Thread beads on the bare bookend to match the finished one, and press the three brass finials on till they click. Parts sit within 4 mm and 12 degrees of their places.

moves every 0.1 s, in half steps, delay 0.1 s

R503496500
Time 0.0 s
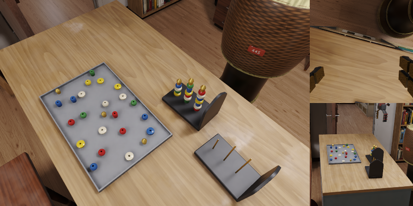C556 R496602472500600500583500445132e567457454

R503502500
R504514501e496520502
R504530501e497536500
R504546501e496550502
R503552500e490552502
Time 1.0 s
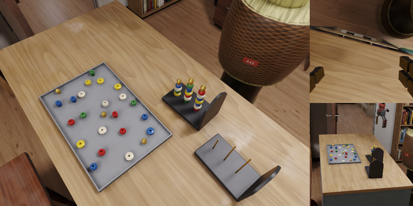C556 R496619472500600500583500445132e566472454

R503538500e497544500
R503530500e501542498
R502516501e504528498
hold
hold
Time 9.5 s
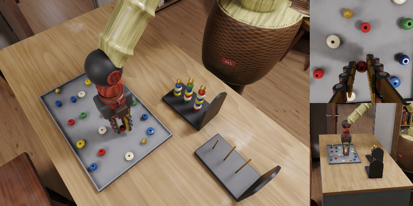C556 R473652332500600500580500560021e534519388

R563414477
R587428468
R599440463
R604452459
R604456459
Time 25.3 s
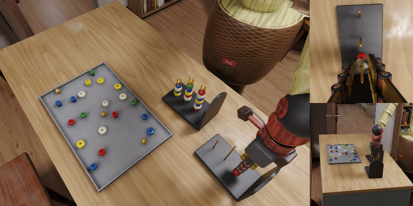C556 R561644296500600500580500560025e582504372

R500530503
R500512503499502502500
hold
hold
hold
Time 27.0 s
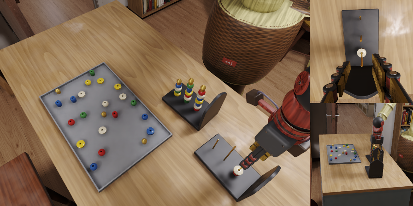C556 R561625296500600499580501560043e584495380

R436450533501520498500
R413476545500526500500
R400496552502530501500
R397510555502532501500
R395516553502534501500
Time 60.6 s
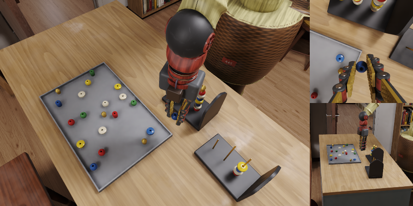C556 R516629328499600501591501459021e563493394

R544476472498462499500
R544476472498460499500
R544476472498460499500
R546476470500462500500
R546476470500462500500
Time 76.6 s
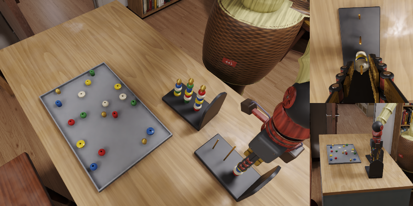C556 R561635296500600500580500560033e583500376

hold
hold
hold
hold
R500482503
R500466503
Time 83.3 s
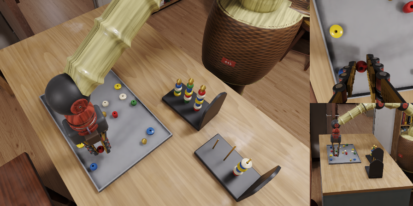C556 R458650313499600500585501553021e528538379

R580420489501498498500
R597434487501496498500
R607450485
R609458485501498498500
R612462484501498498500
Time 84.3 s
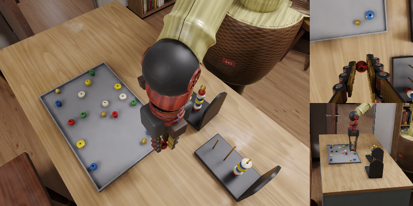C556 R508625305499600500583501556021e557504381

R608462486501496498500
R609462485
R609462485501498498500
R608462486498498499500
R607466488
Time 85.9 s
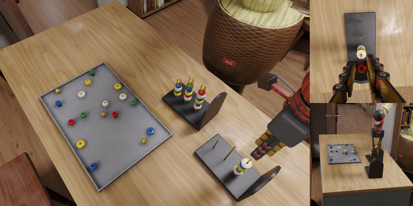C556 R561615296499600500580500560021e585491383

hold
R496496505
hold
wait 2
R500508503
R500522503
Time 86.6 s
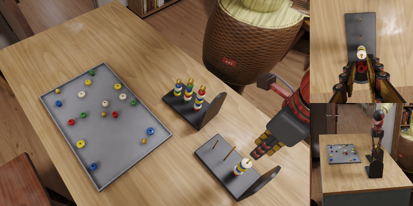C556 R561615296500600500580500560021e585491384

R500538503
R500546503
R500540503
R500528503
R500524503
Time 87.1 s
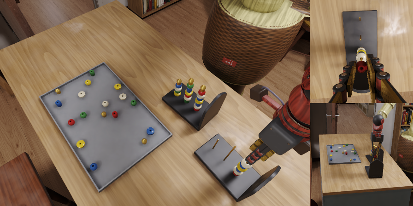C556 R561624296500600501580500560021e584495380

R501528506498500499518
R499528504
R497524503
R500514503
hold
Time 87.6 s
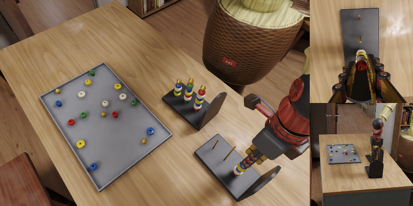C556 R561631296500600500580500560024e583498377

hold
hold
hold
hold
hold
R499484502
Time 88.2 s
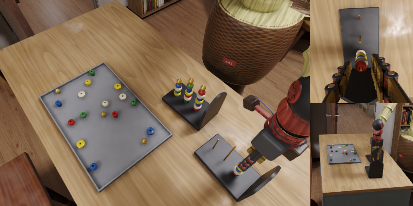C556 R561632296500600500580500560039e583499377

R497466503
R497442503
R495426509
R482424519
R463436532500502500500
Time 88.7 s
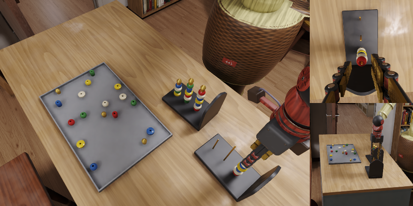C556 R561623297500600500580500560039e584494381

R438460550
R419482565500504500496
R410502573503506500500
R410510573502506501500
R411516572502506501500
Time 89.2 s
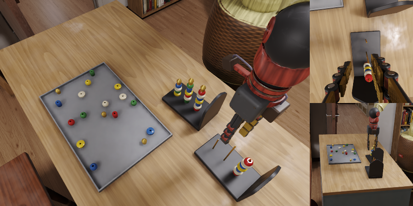C556 R545615309500600500582500557038e578488391

R413518576500506500500
R412518575500506500500
R412518575502506501500
R410518573500506503500
R410518573500506503500
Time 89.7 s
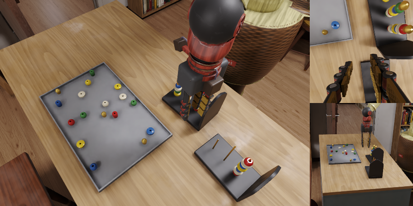C556 R522620327501600500585499553035e568487398

R412518575502506501500
R413518573502506501500
R411518572502506501500
R411518572500506503500
R410518573500506503500
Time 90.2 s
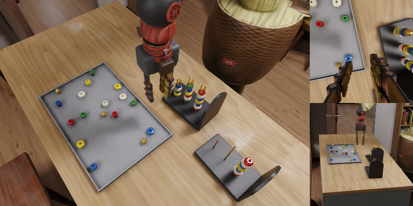C556 R500625346501600500587499549035e557490404

R413518573500508503500
R413518573500508500500
R413518570500506500500
R413520573502506501500
R414518572
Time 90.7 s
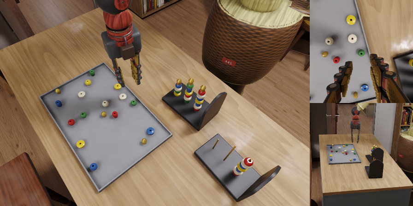C556 R477631364501600499590499543035e543495410

R414516572500506503500
R414516572500506503500
R414516572500506503500
R415518570
R419520565500504503500
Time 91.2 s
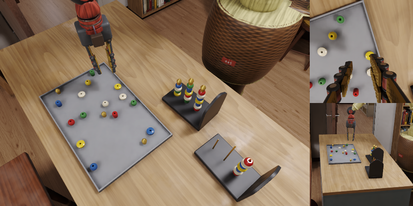C556 R454636382501600500592499539035e530503417

R426524561
R442528548
R459532536502500501500
R477528518
R491520508
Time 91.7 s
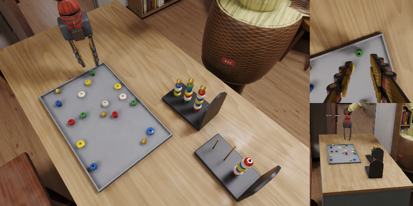C556 R436644396501600500593499537035e518514423

R500508503
hold
hold
R503496500
hold
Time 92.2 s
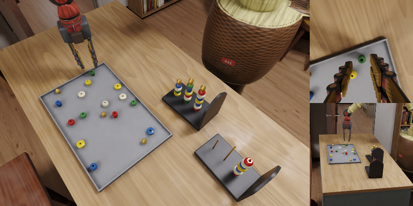C556 R435647398500600500593500537035e516516423

hold
hold
R507496498
hold
hold
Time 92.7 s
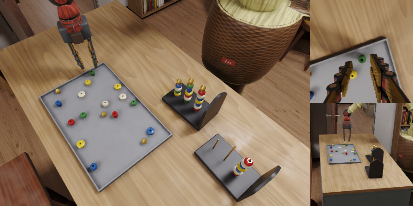C556 R435647397500600500593500537035e516516423

hold
R503508503
R503524503
R503544503
R502550501499500502479
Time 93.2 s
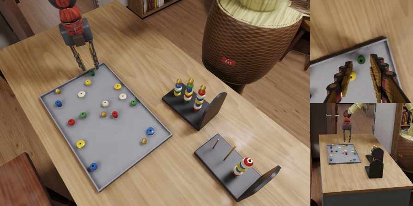C556 R435650397500600500593500537035e516517423

R504544501
R504528501
R504510501
hold
hold
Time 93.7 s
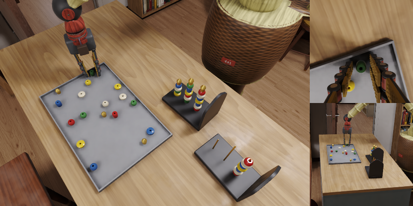C556 R436659397500600500593500537030e513523422

hold
hold
hold
hold
R503484500
R503470500
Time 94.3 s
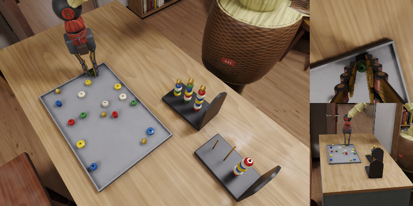C556 R435659397500600500593500537017e513523422

R504444498
R512428495
R531418479501498498500
R554422464501496498500
R573436447501494498500
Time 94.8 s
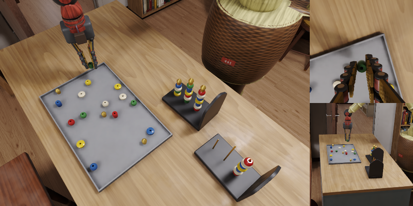C556 R439644395500600500593500538017e518514423

R583450439
R589464434501494498500
R589472434
R591476432500494497500
R591474432498494499500
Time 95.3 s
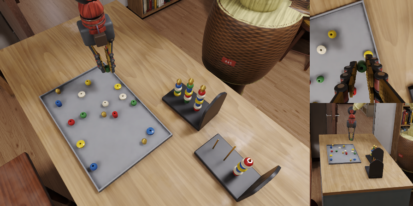C556 R460634379499600501591500542017e533501416

R591474432498492499500
R592474434498492499500
R592474434500494497500
R591474432498494499500
R591476432498492499500
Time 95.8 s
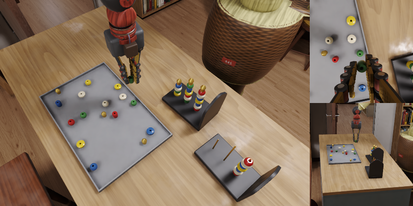C556 R482628361499600500588500547017e547493410

R589474434498492499500
R589474434501494498500
R588474433501494498500
R591476432498494499500
R589474434498494499500
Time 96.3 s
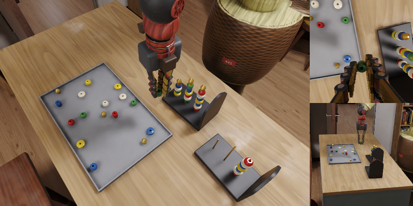C556 R505623344499600501585500553017e559488404

R589474434498494499500
R588474433498494499500
R588476433498494499500
R586474434498494499500
R588474435500494497500
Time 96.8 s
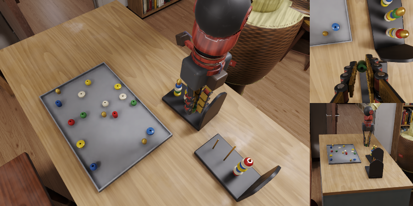C556 R528617326499600501582501557017e571486399

R587474437500494497500
R583480439
R576486444498498499500
R563500453
R548508464
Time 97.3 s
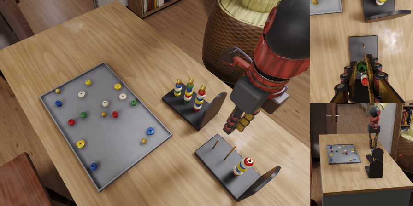C556 R549613310499600501580500560017e580486393

R527516481
R511516493
R502510501
hold
hold
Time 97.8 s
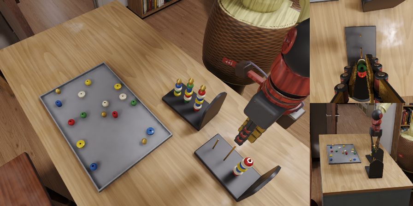C556 R554617306500600500580500560017e582488388

hold
hold
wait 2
R496496505
R495496506
hold
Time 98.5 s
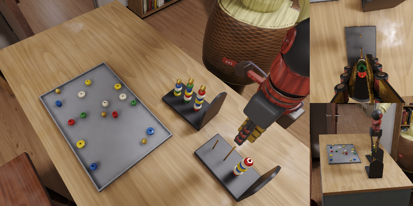C556 R554617306500600500580500560017e582488388

hold
hold
R502508501
R503520500
R503536500
R502544501
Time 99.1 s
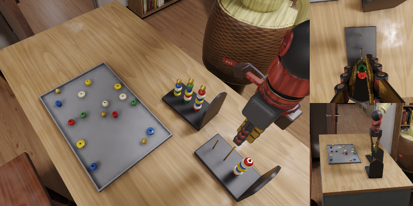C556 R554619306500600500580500560017e582489387

R500540503
R499528504
R499524504
R501530506
R500546503
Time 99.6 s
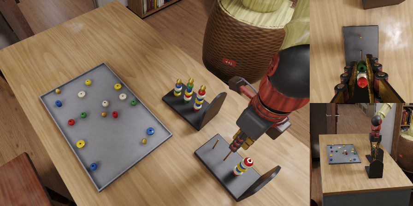C556 R554628306500600500580500560017e580494384

R499560502
R500572503
R500572503
R500570503
R500562503497500500518
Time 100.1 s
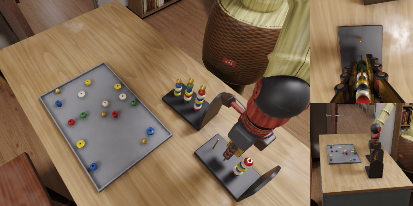C556 R554644305500600501580499560017e578502377

R500546503
R500530503
R500512503
hold
R499496504
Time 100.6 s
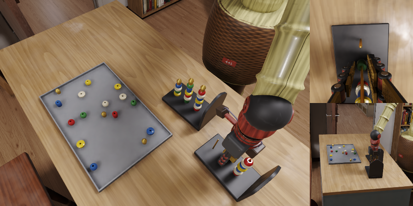C556 R554656305500600500580500560028e577509373

hold
hold
hold
hold
R500482503
R500466503
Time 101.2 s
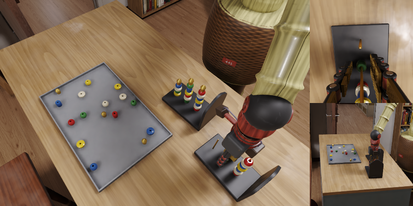C556 R554656306500600500580500560035e577509373

R500438503
R500418503
R499396502
R499386502
R496386502
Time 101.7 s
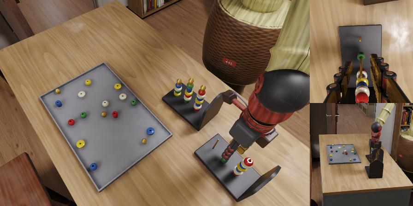C556 R554638306500600499580501560035e579499379

R491396505503500500508
R472416515
R448440527501502498500
R421468541
R404490553500504500500
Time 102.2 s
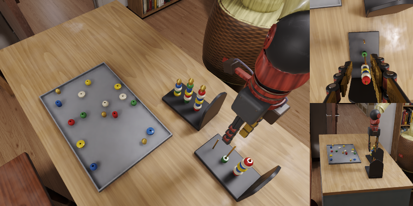C556 R547617309500600500581500559038e580488390

R397506557502504501500
R397514557502504501500
R398520556500504500500
R398520556499506502500
R398520556
